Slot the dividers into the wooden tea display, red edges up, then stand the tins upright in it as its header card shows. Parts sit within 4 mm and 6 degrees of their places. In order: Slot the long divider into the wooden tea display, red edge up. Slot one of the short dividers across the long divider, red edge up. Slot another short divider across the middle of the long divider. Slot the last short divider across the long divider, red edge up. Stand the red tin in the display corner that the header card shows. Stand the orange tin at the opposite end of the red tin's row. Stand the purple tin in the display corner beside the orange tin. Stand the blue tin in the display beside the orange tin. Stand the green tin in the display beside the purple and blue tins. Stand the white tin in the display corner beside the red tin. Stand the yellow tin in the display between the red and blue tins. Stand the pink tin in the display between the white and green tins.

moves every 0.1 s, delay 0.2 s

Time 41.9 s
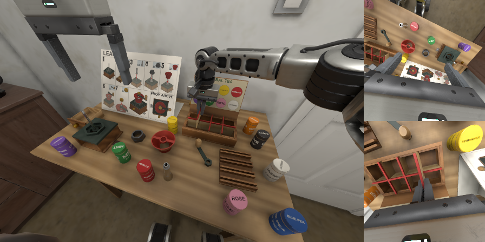C543 R519586348500600500405500531003e564522293 L456531309500600500401500515110e399481265 E509543

R500503500
R500502500
R500503500
R500504500
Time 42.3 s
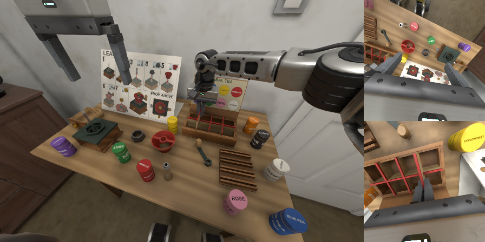C543 R519588348500600500405500531003e564523293 L456531309500600500401500515110e399481265 E509543

R500505500
R500505500
R500505500
R500505500
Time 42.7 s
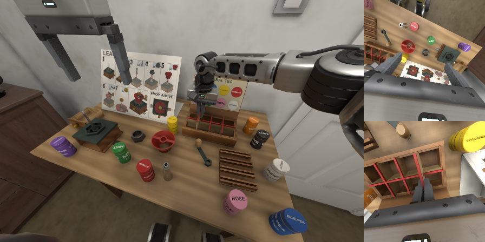C543 R519590348500600500405500531003e564524293 L456531309500600500401500515110e399481265 E509543

R500504500
R500503500
R500504500
R500506500
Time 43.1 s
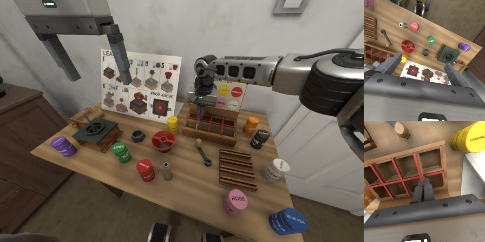C543 R519592348500600500405500531003e564525293 L456531309500600500401500515110e399481265 E509543

R500509500
R500500501
R500500500
hold
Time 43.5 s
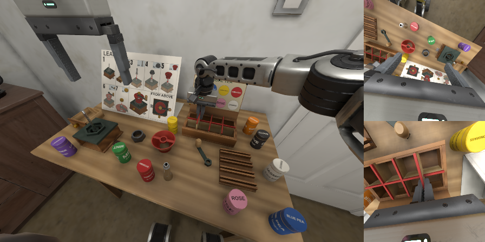C543 R519592349500600500405500531003e564525293 L456531309500600500401500515110e399481265 E509543

hold
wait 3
R501501500
R502501499
R501502500
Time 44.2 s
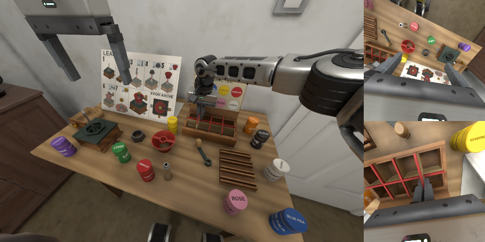C543 R519592348500600500405500531003e564525293 L456531309500600500401500515110e399481265 E509543

R498501501
R498500501
R500500501
R501500500
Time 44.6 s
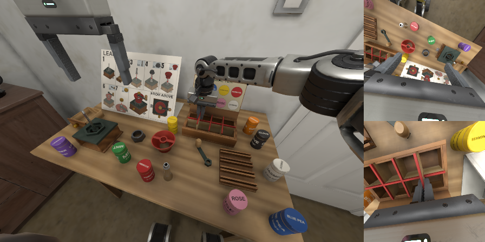C543 R519592348500600500405500531003e564525293 L456531309500600500401500515110e399481265 E509543

R500500498
hold
R500500500
R500501501
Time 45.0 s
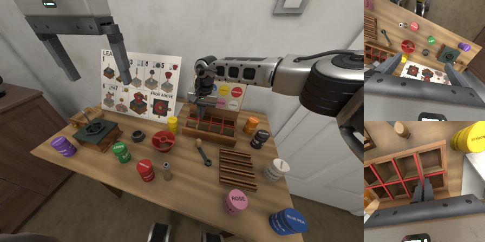C543 R520592348500600500405500531003e565525293 L456531309500600500401500515110e399481265 E509543

R500503501
R500504500
R500505500
R500506500
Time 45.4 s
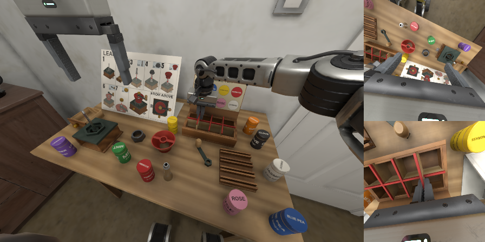C543 R520593348500600500405500531003e564526293 L456531309500600500401500515110e399481265 E509543

R500506500
R500505500
R500505500
R500506500
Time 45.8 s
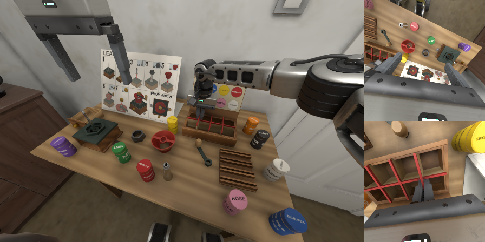C543 R519595348500600500405500531003e564527293 L456531309500600500401500515110e399481265 E509543

R500506500
R500506500
hold
hold
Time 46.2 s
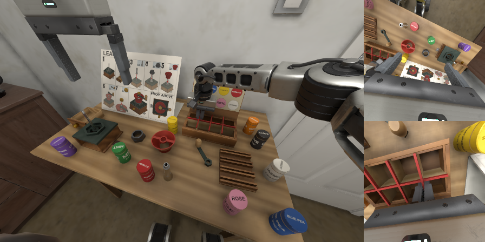C543 R519598348500600500405500531003e564528293 L456531309500600500401500515110e399481265 E509543

R500502500500500500540 L500500500500500500460
R500502500500500500540 L500500500500500500460
R500501500500500500540 L500500500500500500470
R500499500500500500515
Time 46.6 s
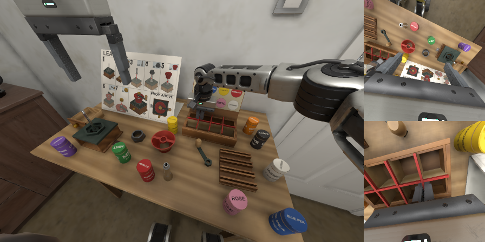C543 R519598348500600500405500531008e564529294 L456531309500600500401500515093e399481265 E509543

hold
hold
R501497500 L498502501
R501490500 L492506501
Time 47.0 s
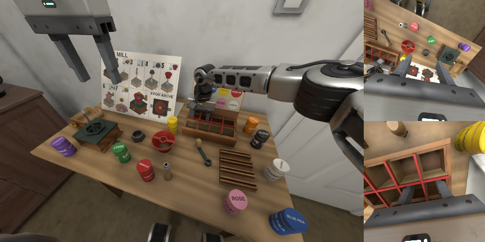C543 R519599348500600500405500531054e564529293 L456531308500600500401500515063e399481265 E509543

R499480499 L483511500
R497471497 L474517500500501500500
R492466491500502500500 L467523502500502500500
R482467479500505500500 L461528502500503500500
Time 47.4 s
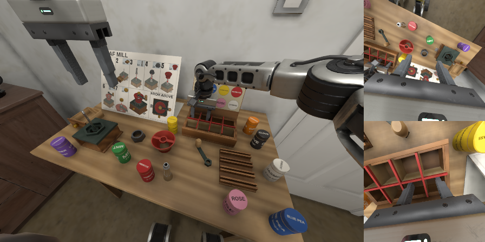C543 R519594348500600500405500531054e564526293 L453533309500600500401500515063e396483264 E509543

R473472468500507500500 L457530502500504500500
R469477463499510500500 L456530502500504500500
R469482461499512500500e493479496 L456530502500503501500
R468486460500512500500 L456530503500503501500
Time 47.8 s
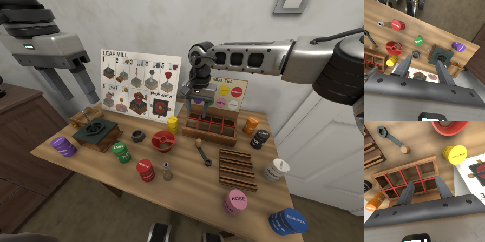C543 R512580340500600501407500537054e566517292 L436545310500600500402500520063e384496260 E509543

R467489460500511500500 L455529504500504501500
R466491460499511500500 L455529504500504501500
R466493459499512500500 L456530504500504500500
R467497459500512501500 L457532504500503500500e497565492
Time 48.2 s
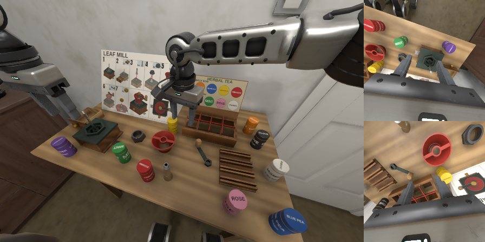C543 R498574323501600501415500553054e562509290 L417558311500600500403500525063e373517255 E509543

R467501459500512501500 L460532503500503501500e501550490
R467505459499511500500 L466530502e502530489
R469509462499510500500 L475526502e501516489
R474515469500507500500 L486521501e500507491
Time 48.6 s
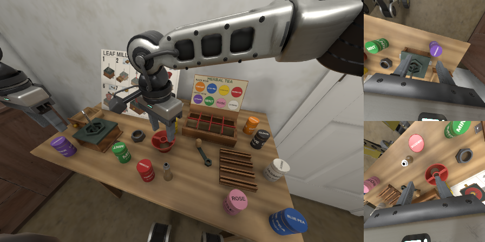C543 R483572305500600500426500567054e553505288 L399571313501600500405501530063e372543251 E509543

R483518479500504500500 L495514500e499501493
R492518490 L499506500e499499496
R497514497500500501500 L500501501
R500507499
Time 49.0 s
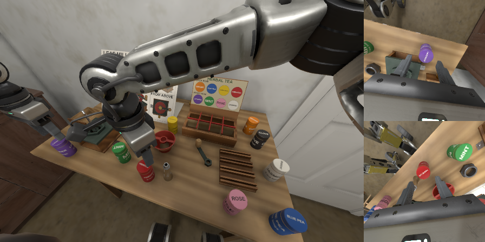C543 R472578291501600500433501575054e541505287 L392581313500600500405500531063e372548247 E509543

R500502500
hold
hold
R500508500500500500508
